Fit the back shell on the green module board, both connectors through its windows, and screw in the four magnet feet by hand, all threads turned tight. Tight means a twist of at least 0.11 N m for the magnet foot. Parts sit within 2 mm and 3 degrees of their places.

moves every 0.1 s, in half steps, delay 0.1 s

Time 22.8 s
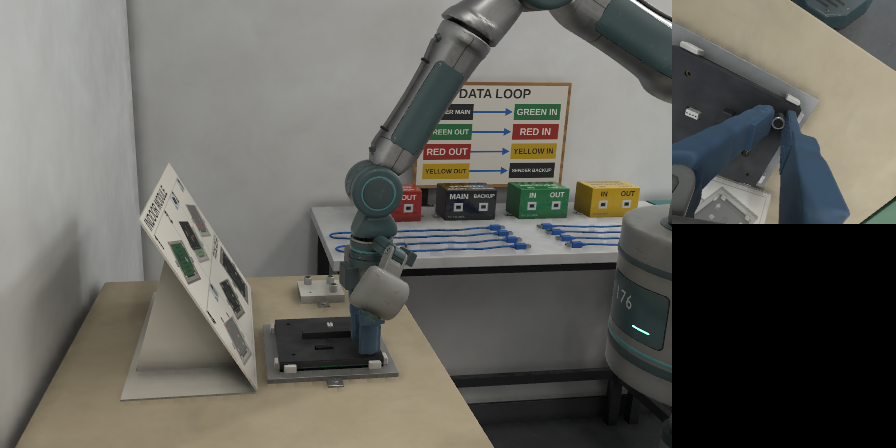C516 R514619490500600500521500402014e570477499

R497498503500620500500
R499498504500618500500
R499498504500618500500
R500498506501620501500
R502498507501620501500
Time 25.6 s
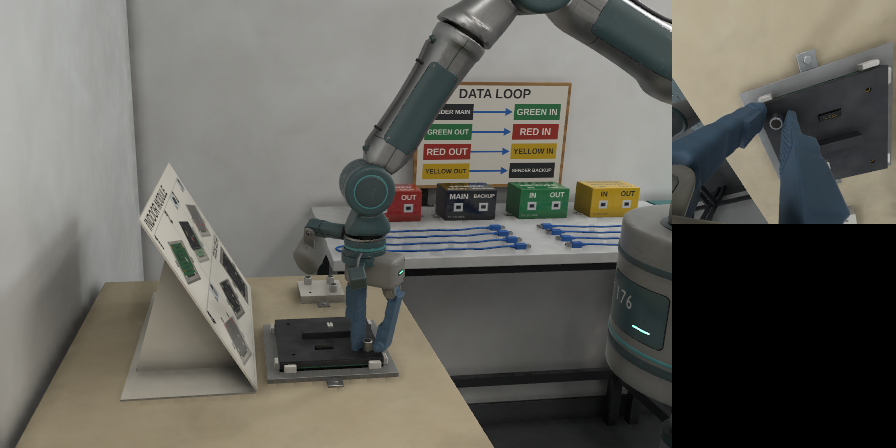C516 R511619493500600500407500536024e569478501

R504498490500380500500
R505498491499380501500
R508498491499380501500
R510498493500380500500
R511498494500380500500
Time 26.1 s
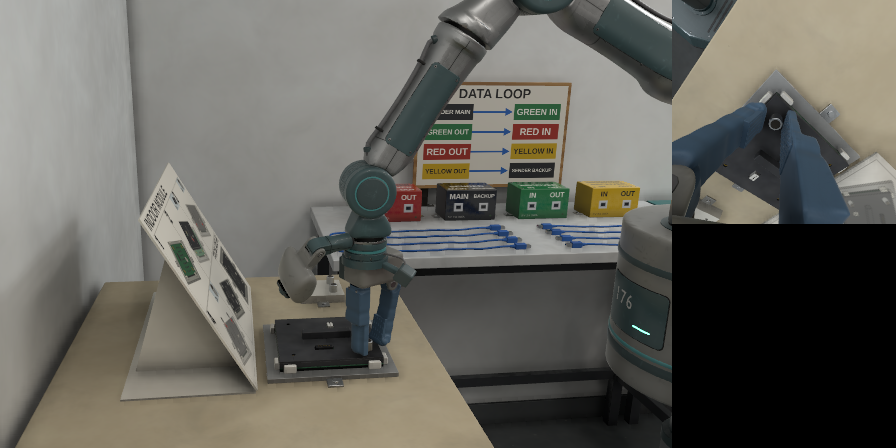C516 R512619490500600500426500433024e569478499

R511498497500380500500
R511498500500380500500
R513498501500380500500
R513498504500380500500
R512498505500380500500
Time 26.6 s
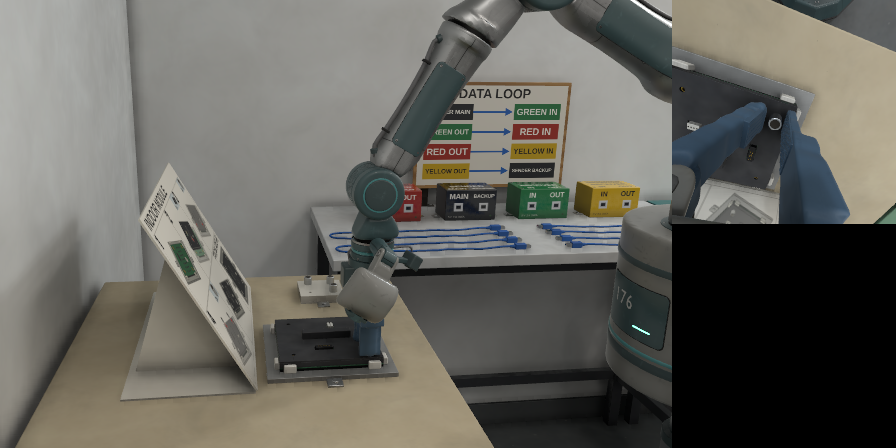C516 R514619490500600500526501404024e570477498

R509498508500380500500
R509500508501380499500
R506498511501380499500
R503498511500380500500
R502498513500380500500
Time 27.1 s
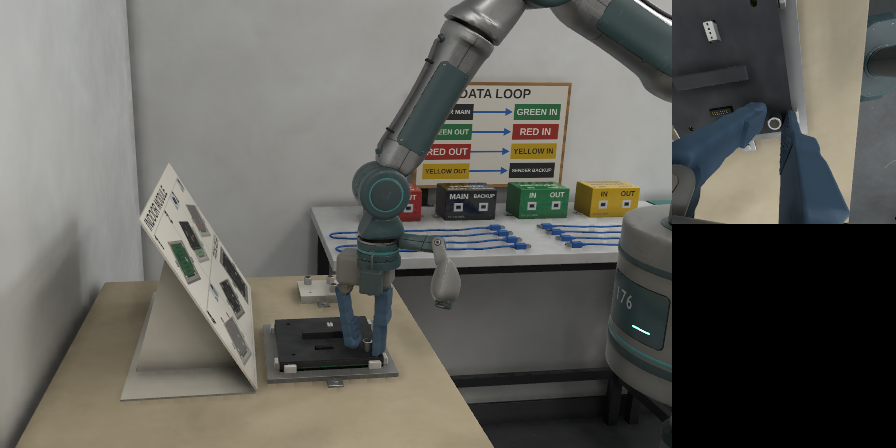C516 R516620491500600500598500480024e571476499

R500498511500380500500
R496498510501380501500
R493498507501380501500
R493500504503380500500
R492502500501388499488
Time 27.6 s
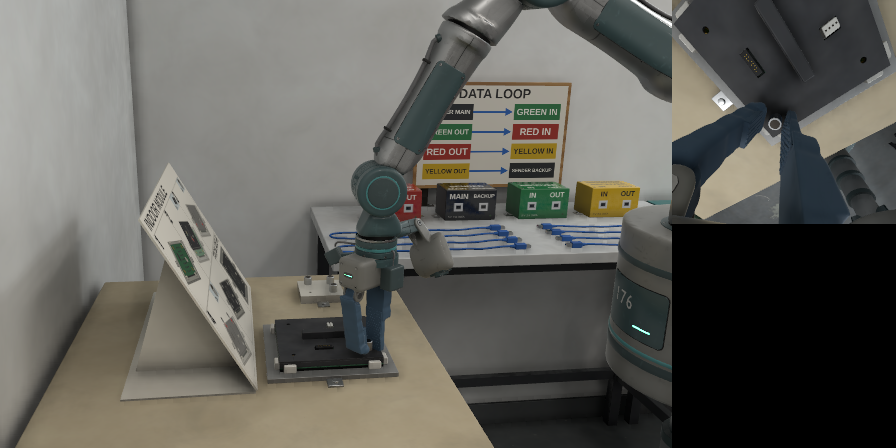C516 R515620494499600500562501578024e570476501

R496502499500430500500
R499502499499474501500
hold
hold
hold
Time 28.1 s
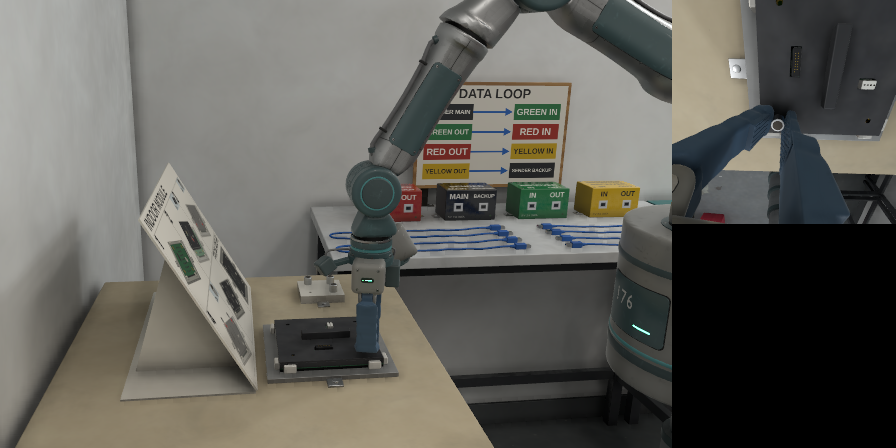C516 R514620494500600500513500599015e570477501

R506498500500550500496
R508496497500600500500
R510496495500622500500
R508496494499620501500
R507496493499620501500
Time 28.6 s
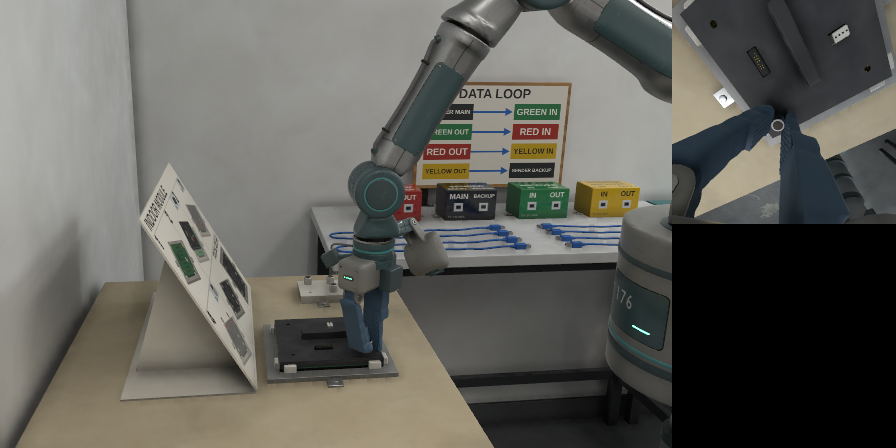C516 R515620493500600501573499569015e570477501

R504496493497620500500
R504496493497620500500
R501496493499620501500
R501496493499620501500
R500496494499620501500
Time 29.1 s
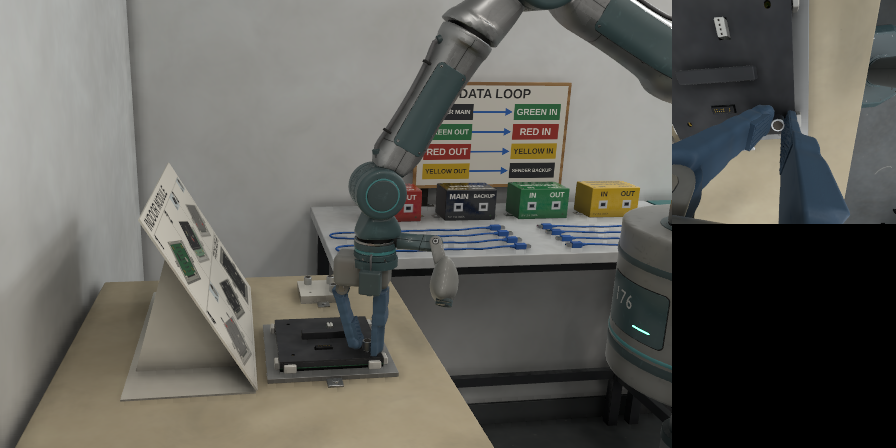C516 R515620492500600501597500477015e570476499

R497496494499620501500
R497496497499620501500
R497496497499620501500
R496496499499620501500
R497496500500620500500
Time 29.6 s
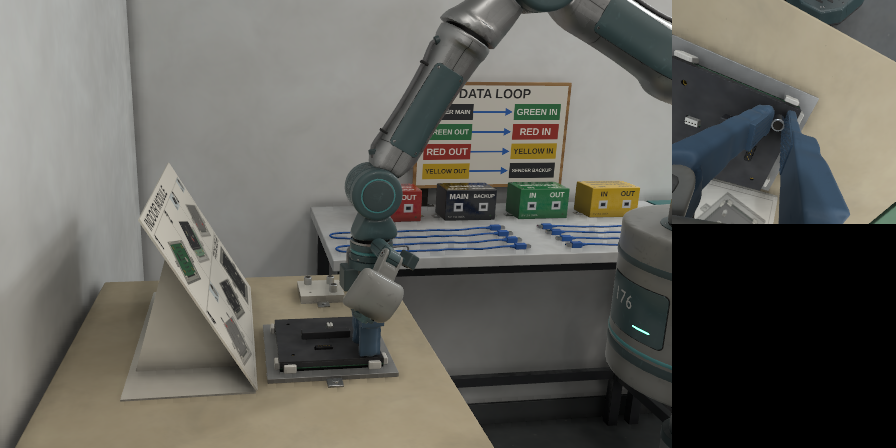C516 R514620490500600500513500401015e570477499

R496496502501620501500
R497496503501620501500
R499496504500620500500
R500496506500620500500
R500496506500620500500
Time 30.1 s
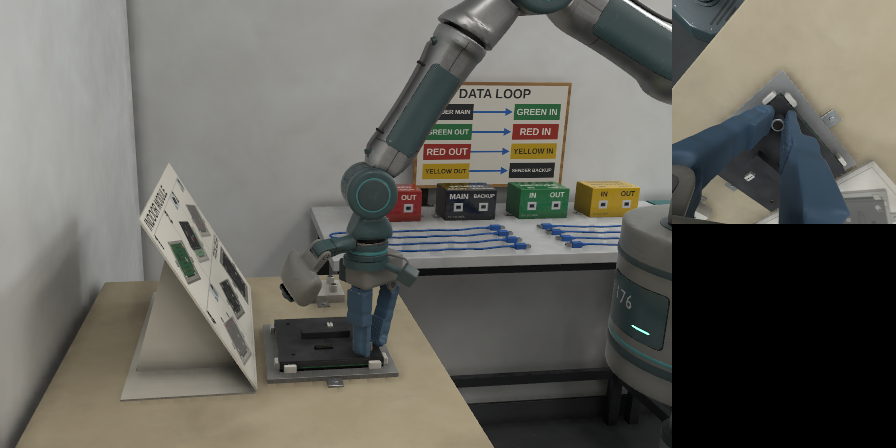C516 R512620491500600500418500443015e569478500

R502496507500620500500
R504496507501620499500
R504496507501622499500
R507496507501622499500
R509496505500620500500
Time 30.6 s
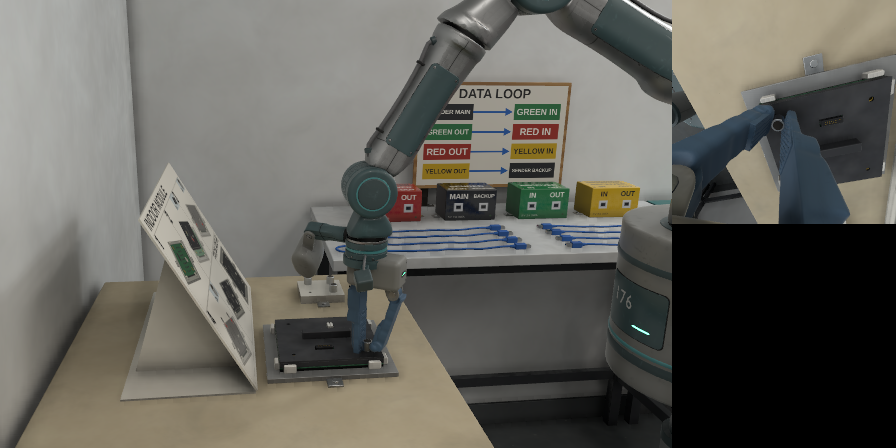C516 R512620493499600500412499548015e569478501

R507496504499612499510
R507496501499570499509
R506496500499526499500
hold
R503496500501492499500
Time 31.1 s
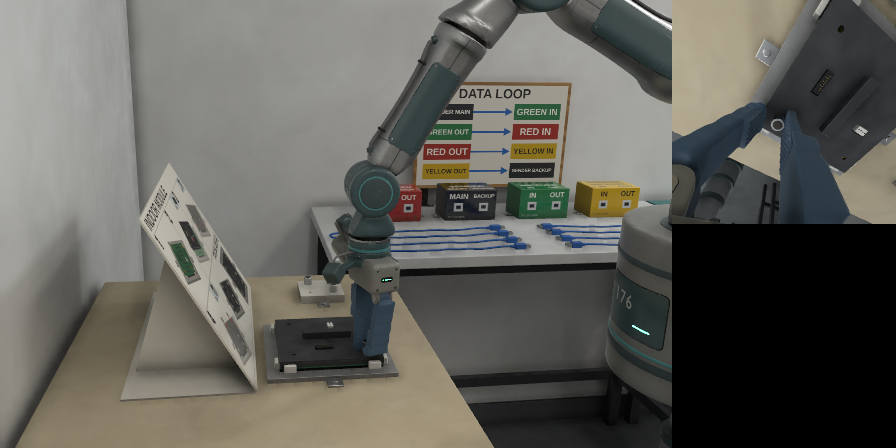C516 R513620494499600500459500591024e570477501

R499496499501450499500
R493498499500406500500
R491498495500382500500
R494496492500378500500
R498496490500380500500
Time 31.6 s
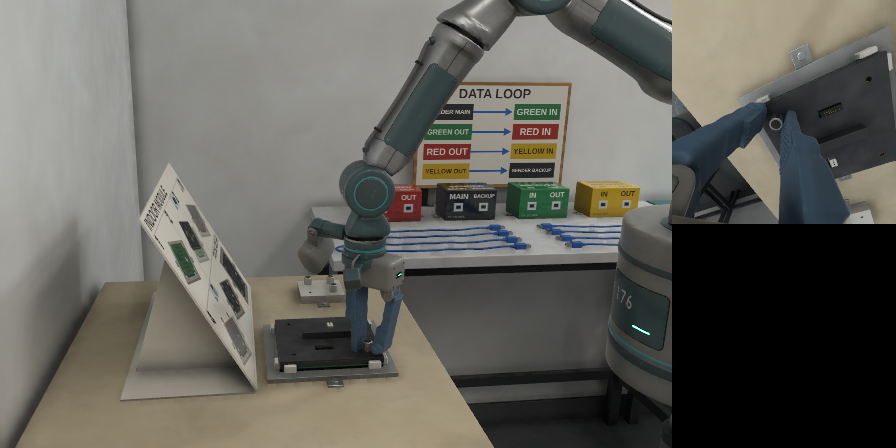C516 R511620493500600500411500546024e569478501

R501498490499380501500
R504498490499380501500
R507498490500380500500
R508498491500380500500
R510498493500380500500
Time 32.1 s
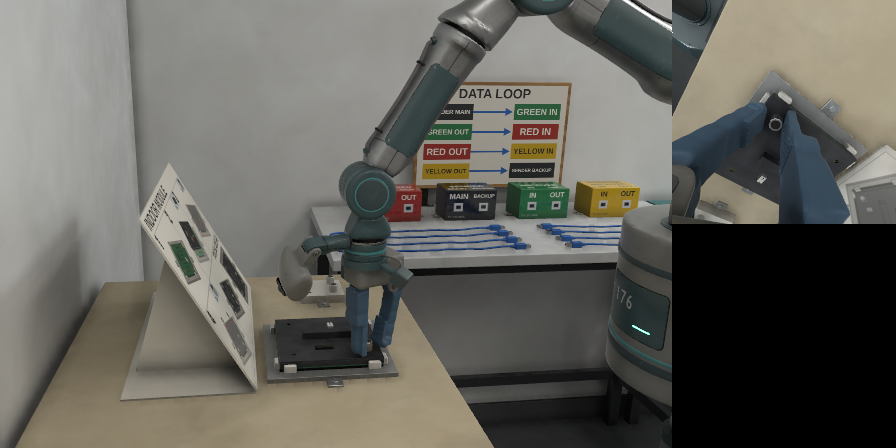C516 R512620491500600500419500441024e569478499

R510496495499380501500
R511496497500380500500
R513498498500380500500
R513498501500380500500
R513498504500380500500
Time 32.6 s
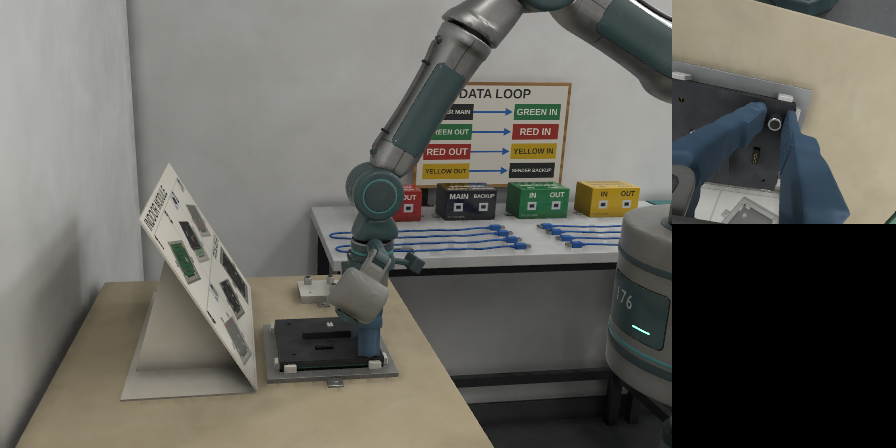C516 R514620490500600500516500401024e570477498

R510496507500380500500
R510498507501380499500
R509498508501380499500
R506498511500380500500
R503496511500382500500
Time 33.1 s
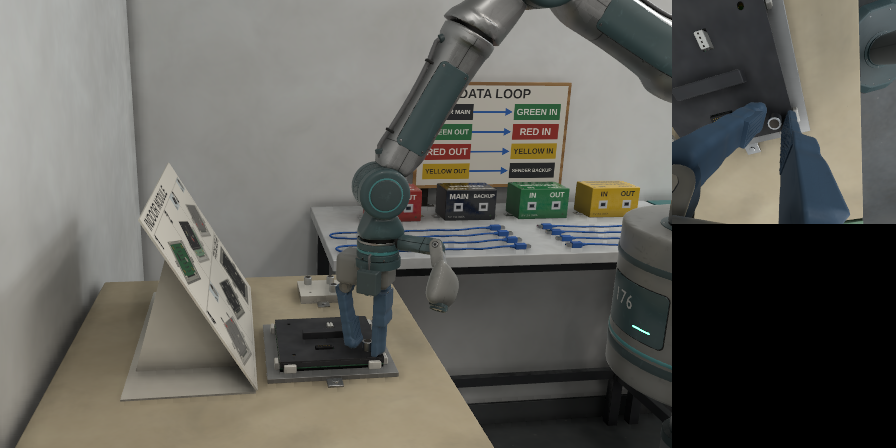C516 R516620491500600500595500470024e571476499

R500498511500382500500
R498498511501380499500
R498498511503380500500
R496496507501380501500
R494498503500380500500
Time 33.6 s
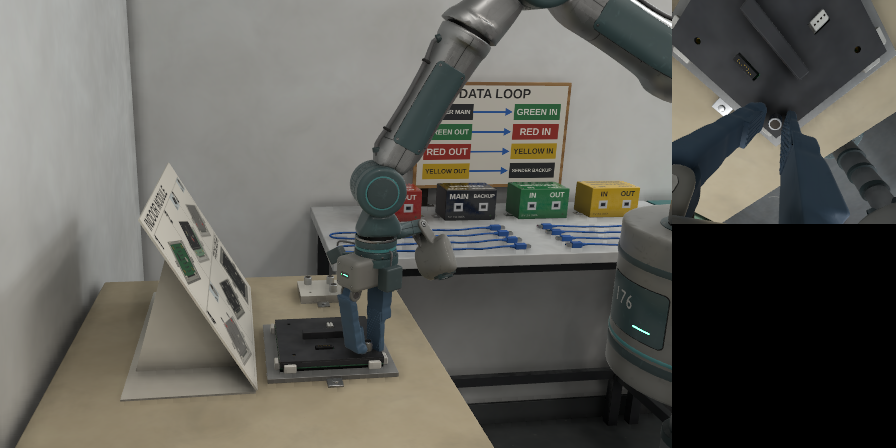C516 R516620494500600500571500571024e570476501

R492498500500388500488
R494498500501428501500
hold
R501496499500496500500
hold
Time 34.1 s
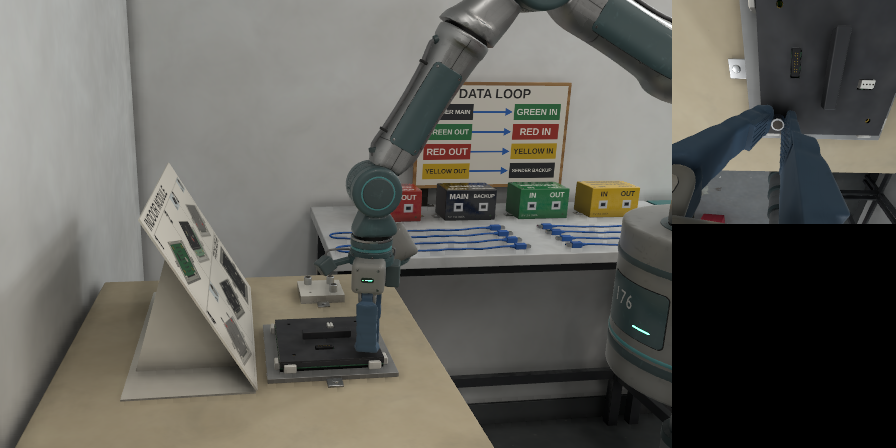C516 R514620494500600500513500599015e570477501

hold
R506496500499550501496
R508496497499598501500
R508496497500620500500
R508496494499620499500
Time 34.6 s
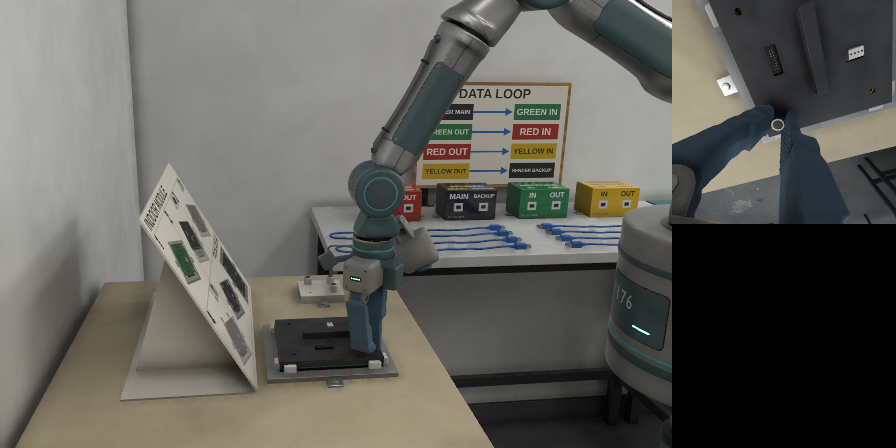C516 R515620494499600500555500583015e570476501

R507496493497620500500
R505496494497620500500
R504496493499620501500
R501496493499620501500
R501496493497620500500
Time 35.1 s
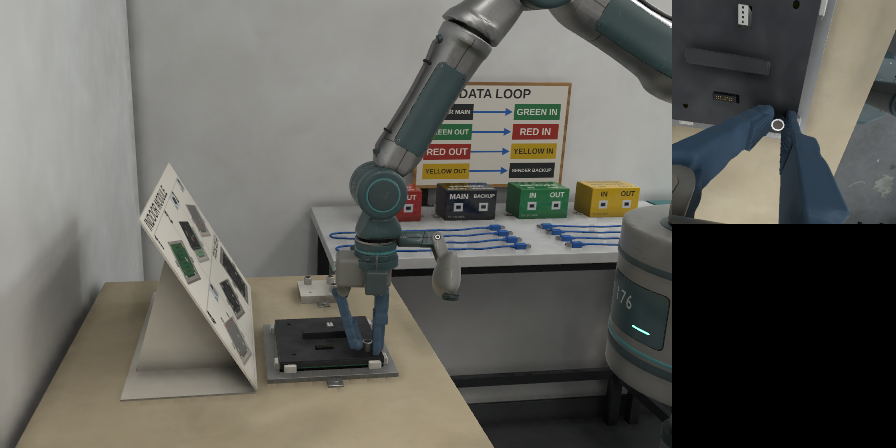C516 R515620492500600501599500488015e570476500

R500496494497620500500
R498496496499620501500
R497496497499620501500
R497496497499620501500
R496496499500620500500
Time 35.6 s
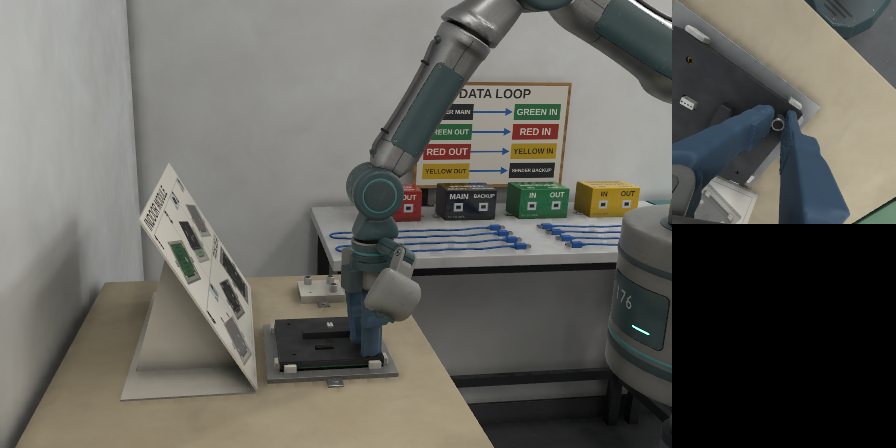C516 R514620490500600500535500406015e570477499

R497496500500620500500
R496496502500620500500
R497496503501620501500
R499496504501620501500
R500496506500620500500
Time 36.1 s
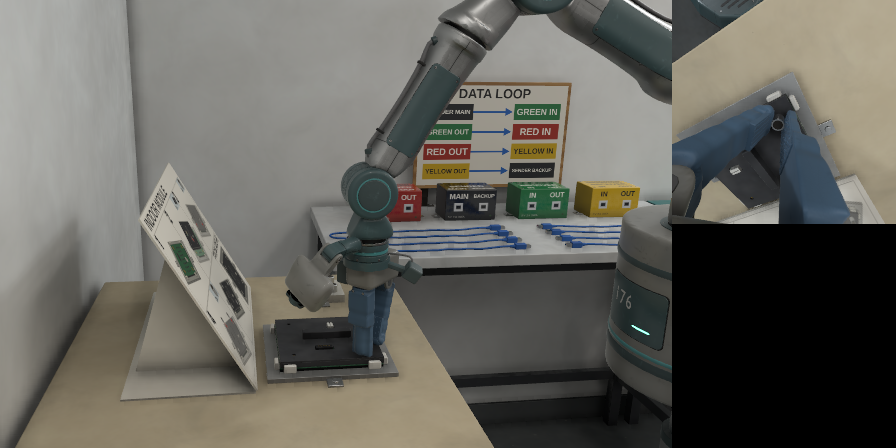C516 R512620491500600500432500427015e569478499

R500496506500620500500
R502496507500620500500
R504496507500620500500
R504496507500622500500
R507496507501622499500
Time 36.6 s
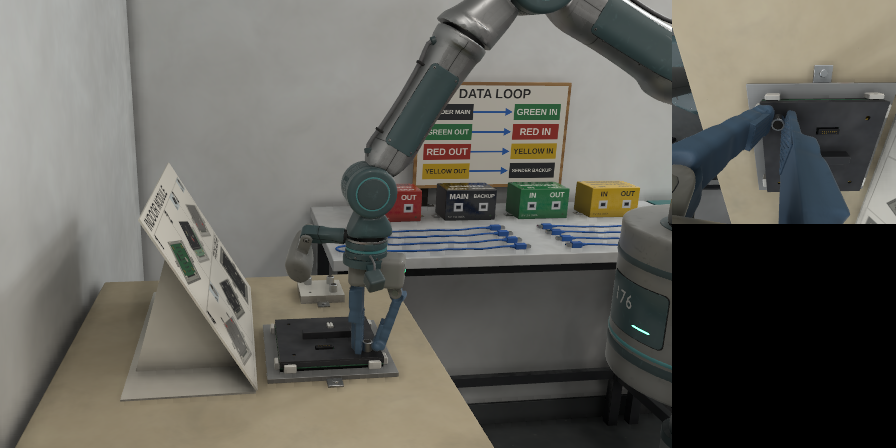C516 R512620493499600500404499527015e569478500

R509496505500620497500
R509496503499612499510
R507496501500570500509
R506496500500526500500
hold
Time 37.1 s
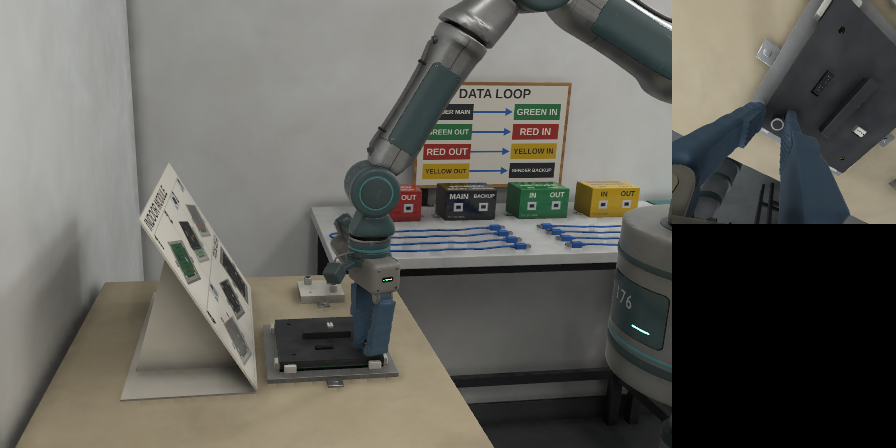C516 R513620494499600500459499591024e570477501

R501498499500492497500
R499498499500450497500
R493498499500404500500
R491496495499382501500
R494496492500380500500
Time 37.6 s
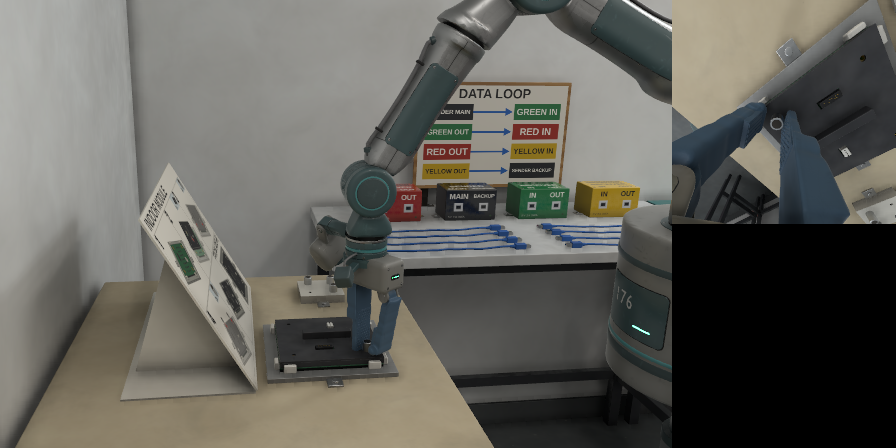C516 R512620494500600500423500564024e569478501

R498498490501380501500
R502498489501380501500
R504498490500380500500
R505496491500380500500
R507498493499380501500
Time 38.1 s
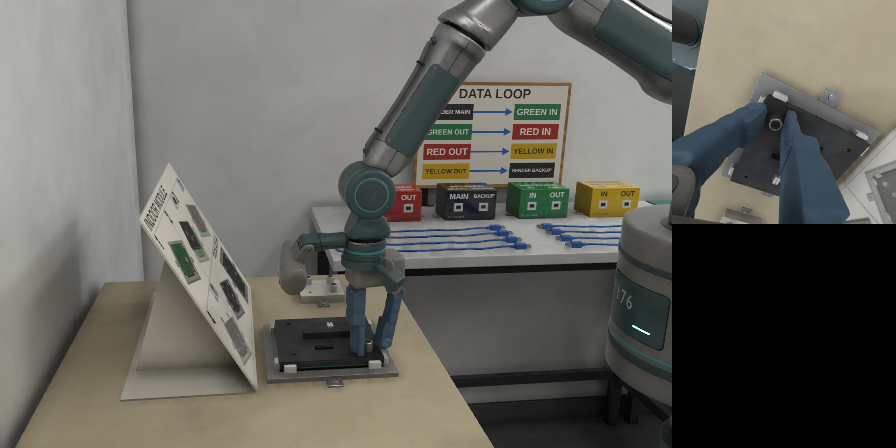C516 R511620491500600501408500461024e569478499

R510498493500380500500
R511498494500380500500
R513496495499380499500
R513496498499380499500
R513496501500380500500
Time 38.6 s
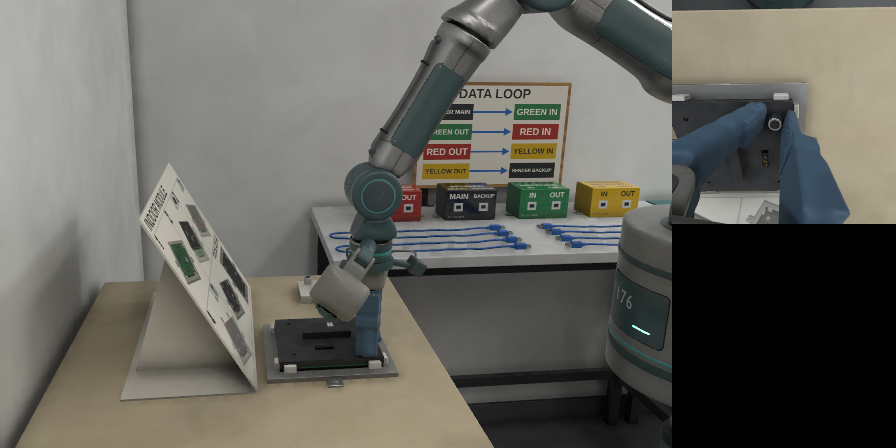C516 R514620490500600500494500400024e570477498

R513498504500380500500
R510498507500380500500
R509498508500380500500
R507498510500380500500
R507498510501380499500
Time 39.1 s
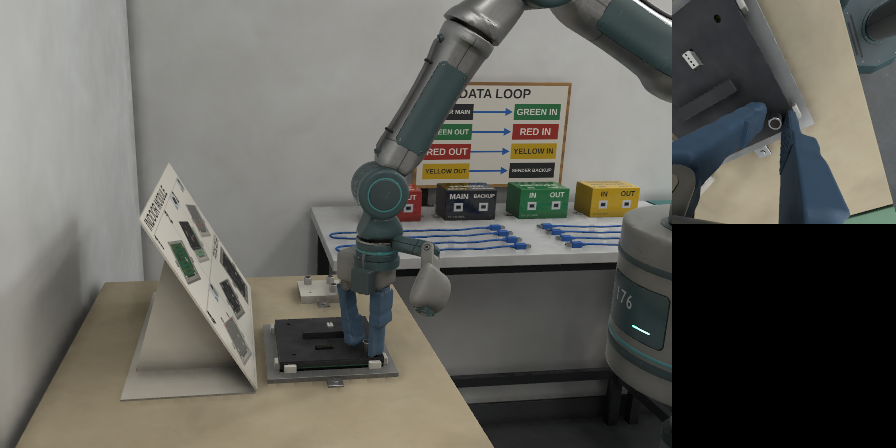C516 R516620491499600500586500449024e571476499

R503498511503380500500
R500498511501380501500
R500496511500380500500
R498496511500380500500
R495498509501380501500
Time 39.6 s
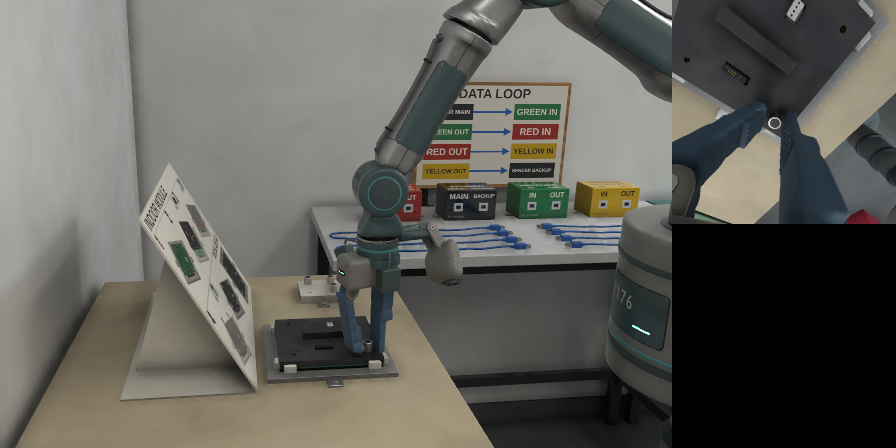C516 R516619494500600500584500554024e570476501

R492498503501380501500
R493498499503388500488
R496498499501430499500
R499498499500474500500
hold
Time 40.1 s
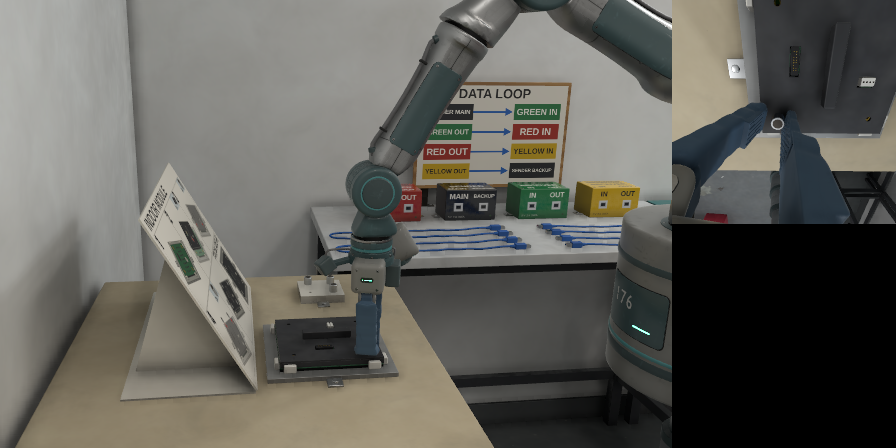C516 R514620494500600500514500599017e570477501

hold
hold
R501496501499500501496
hold
hold
R504496498500550500500
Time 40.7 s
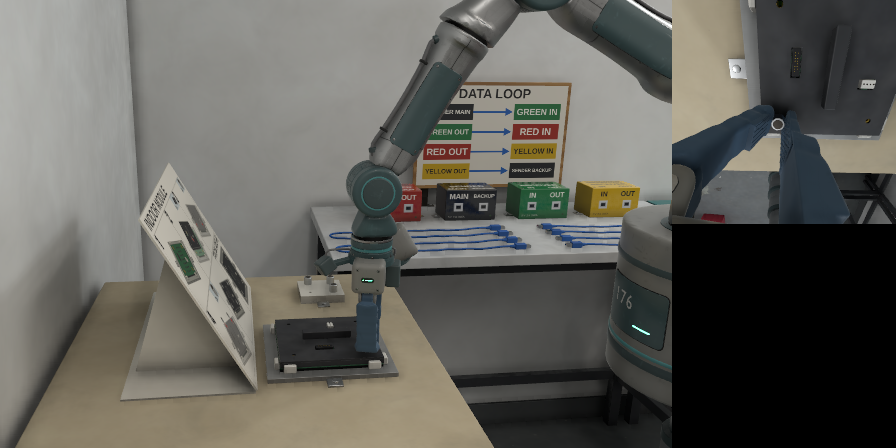C516 R514620494500600500513500599015e570477501

R508496497500598500500
R507496496499620501500
R507496496497620500500
R505496494497620500500
R505496494497620500500
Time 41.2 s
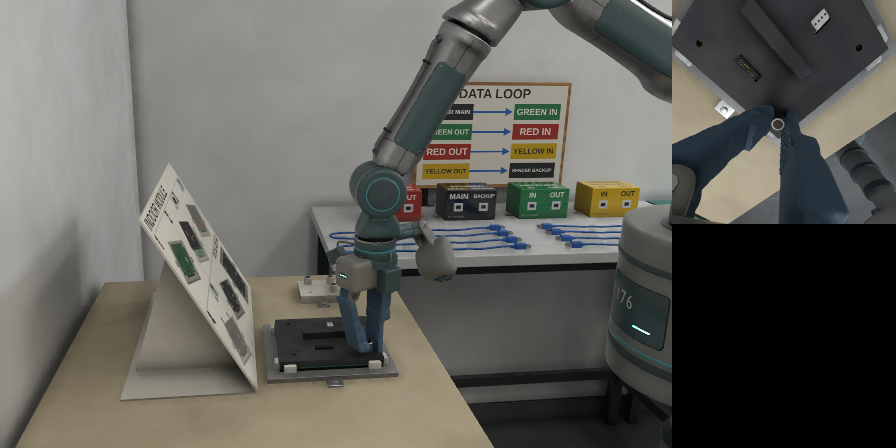C516 R515620493500600501586500551015e570476500

R504496493497620500500
R501496493497620500500
R501496493499620501500
R500496494499620501500
R498496496499620501500
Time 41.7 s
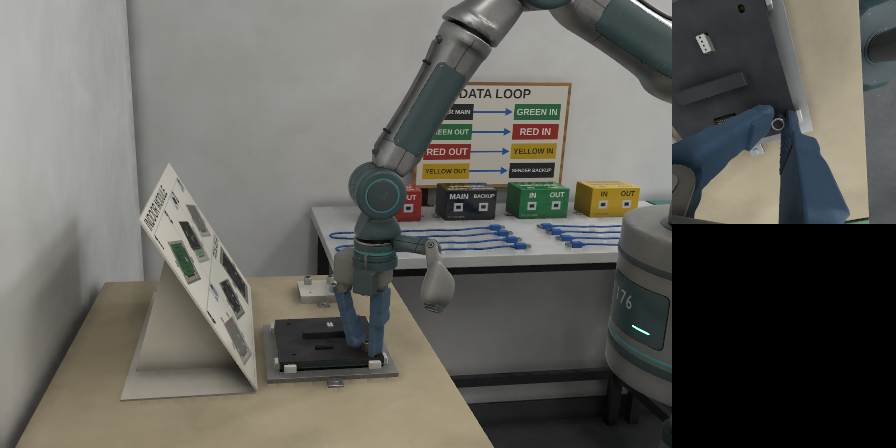C516 R515620491500600501590500456015e570476499

R497496497499620501500
R497496497499620501500
R496496499499620501500
R497496500500620500500
R497496503500620500500
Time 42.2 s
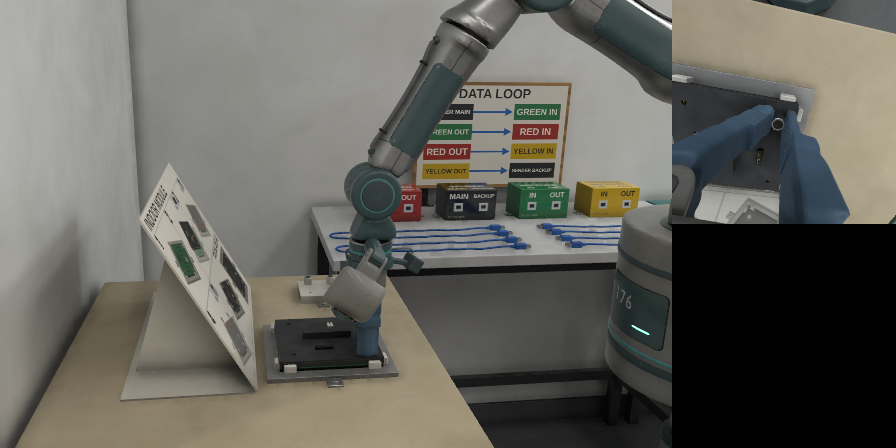C516 R513620490500600500491500400015e570477499

R497496503500620500500
R499496504500620500500
R500496506500620500500
R500496506500620500500
R502496507500620500500
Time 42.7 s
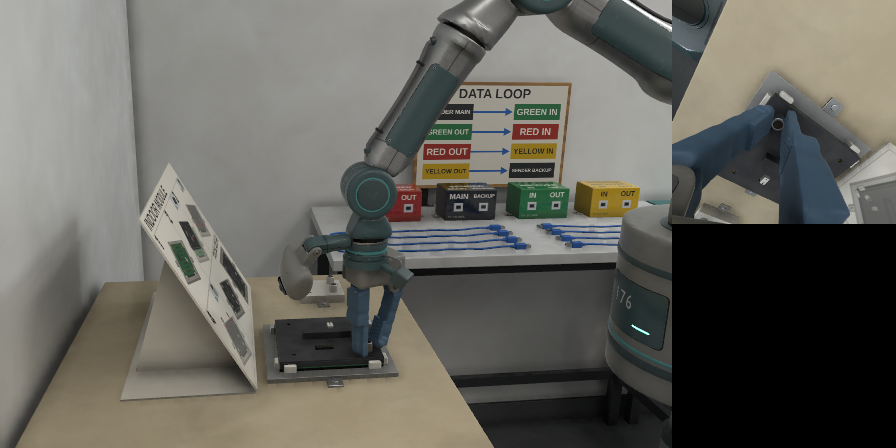C516 R512620492500600499407500463015e569478500

R504496507501620499500
R506496505501620499500
R506496505501620499500
R509496505500620500500
R509496503499612499510
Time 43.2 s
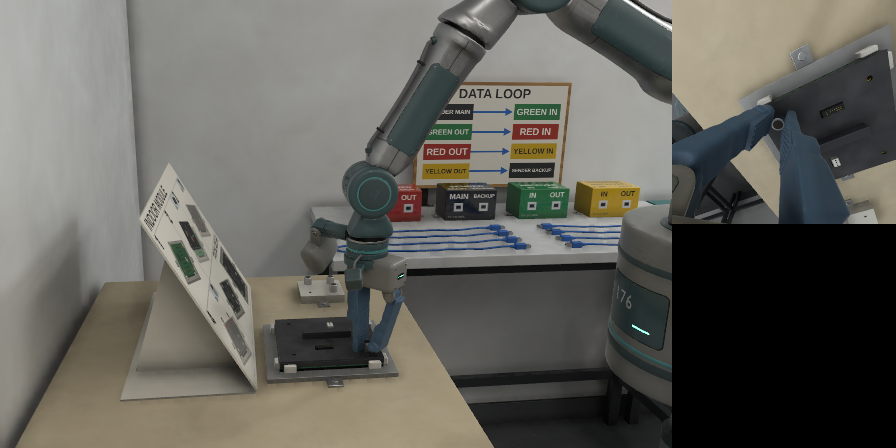C516 R512620494499600500425499566015e569478501

R507496501499572499509
hold
R504496498501504499500
R501496499501492499500
R499498499500450500500
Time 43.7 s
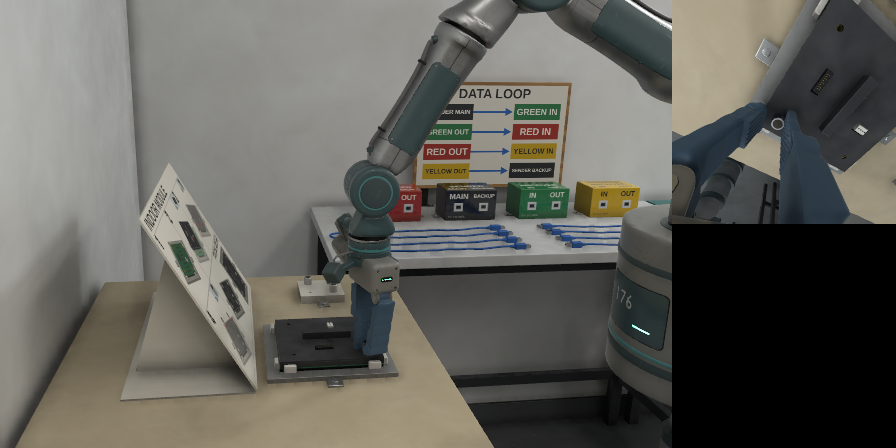C516 R513620494500600500459500591024e570477501

R493498499500404500500
R493498496500382500500
R494496492500380500500
R498496490500380500500
R502498489500380500500
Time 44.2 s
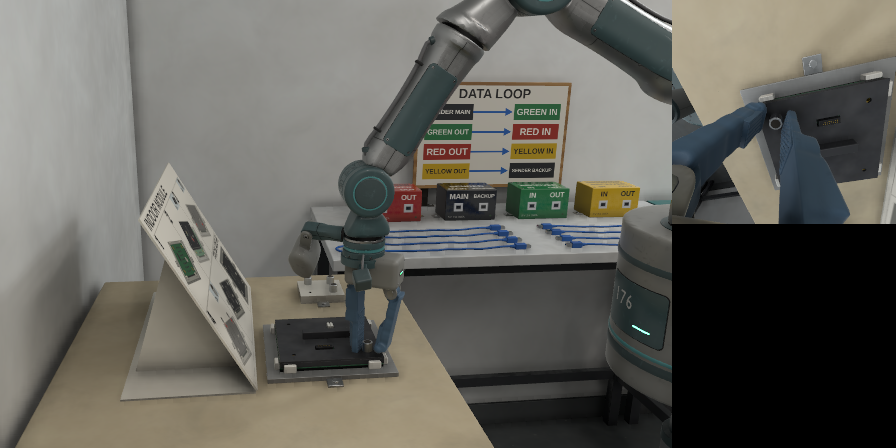C516 R511620493500600500403500526024e569478501

R504498490500380500500
R505498491499380501500
R508498491499380501500
R510498493500380500500
R511496494500380500500
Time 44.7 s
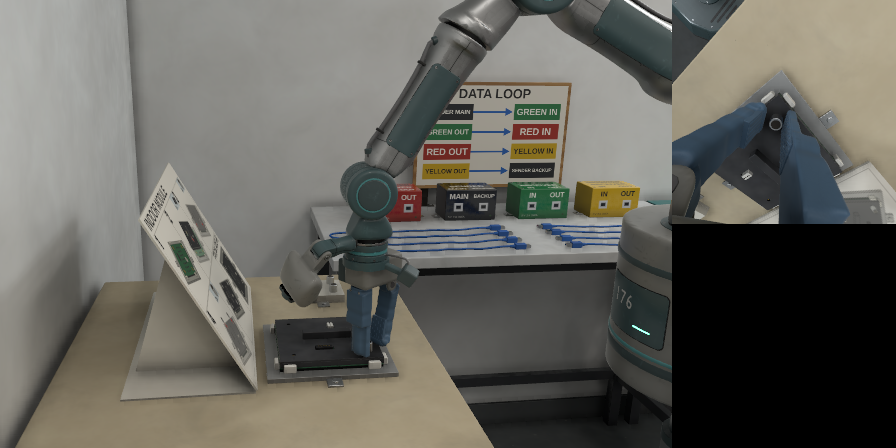C516 R512620490500600500434500425024e569478499

R511496497500380500500
R513498498500380500500
R513498501500380500500
R513498504500380500500
R510496507500380500500
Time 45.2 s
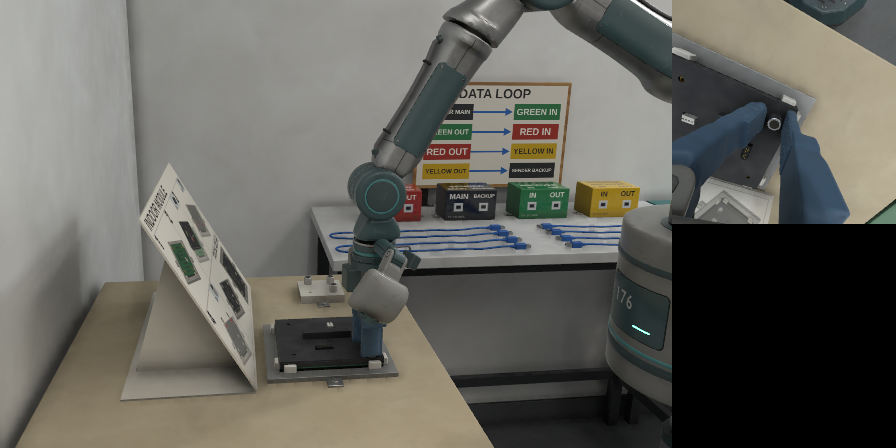C516 R515620490500600500526500404024e570477498

R509498508500380500500
R507498510501380499500
R507498510501380499500
R505496510500380500500
R502498513500380500500
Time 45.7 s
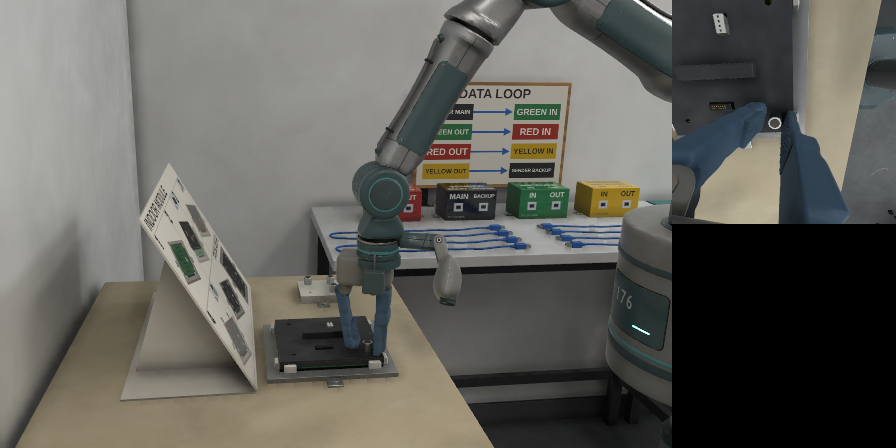C516 R516620492500600500600500491024e571476500

R499498513501380501500
R496498510501380501500
R493496507503380500500
R492498503503380500500
R493498499500388500488
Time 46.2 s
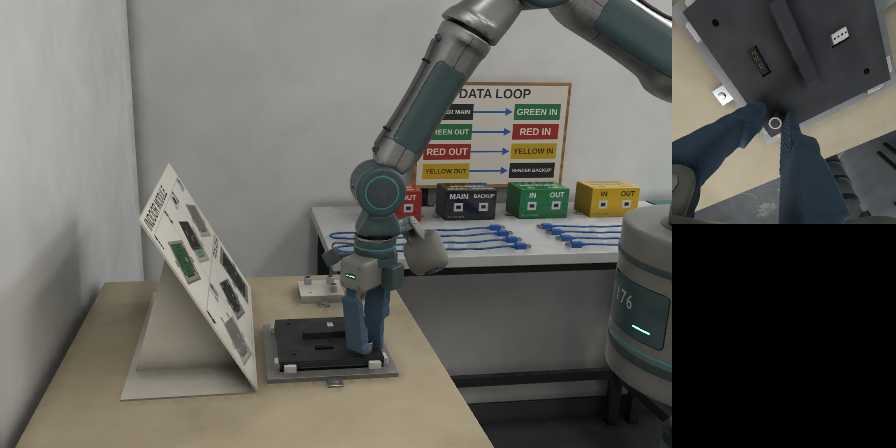C516 R515619494500600500553500585024e570476501

R496498499500430500500
R500496500500474500500
hold
hold
hold
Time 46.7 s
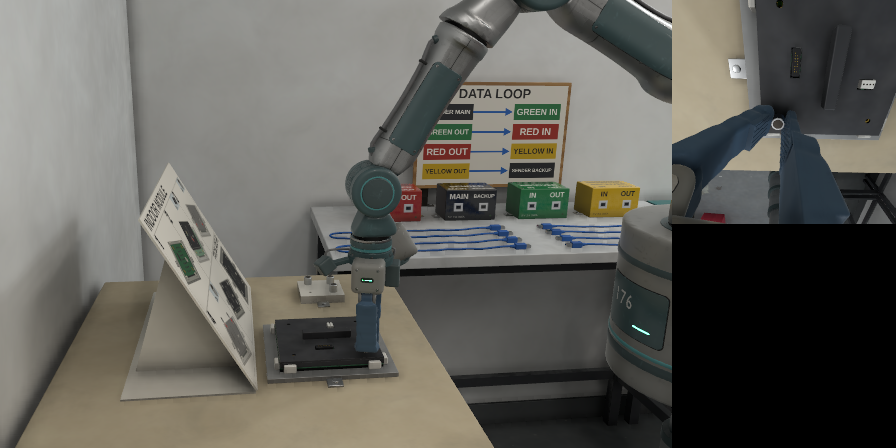C516 R514620494500600500513500599015e570477501

R501498501499500501496
hold
hold
R506498500500550500500
R508498497500598500500
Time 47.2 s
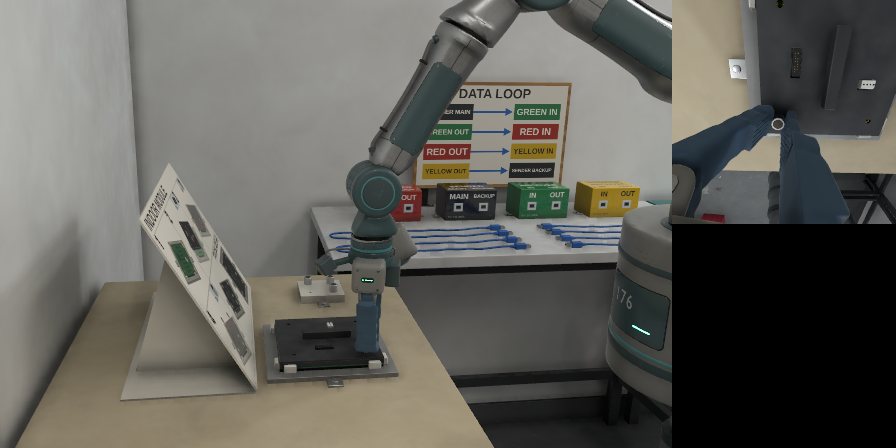C516 R514620494500600500516500599015e570477501

R510498495500620500500
R508498494497620500500
R505498494497620500500
R505496494497620500500
R504496493499620501500
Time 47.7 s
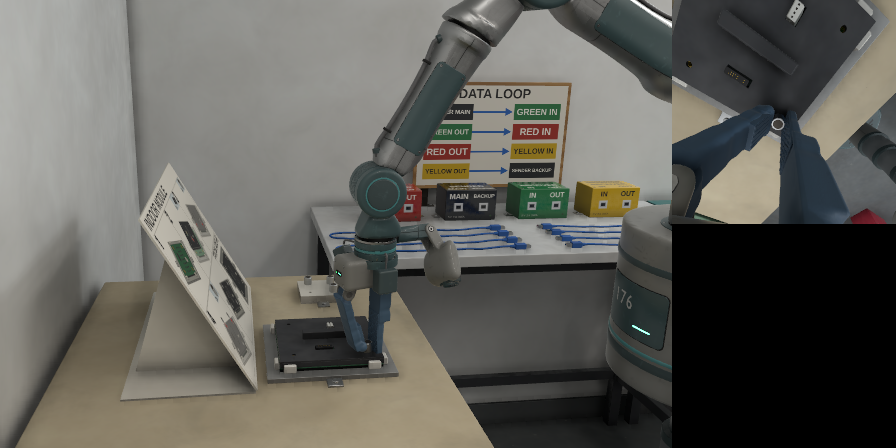C516 R515620493500600501595500532015e570476500

R501496493499620501500
R501496493497620500500
R500496494497620500500
R498496496499620501500
R497496497499620501500
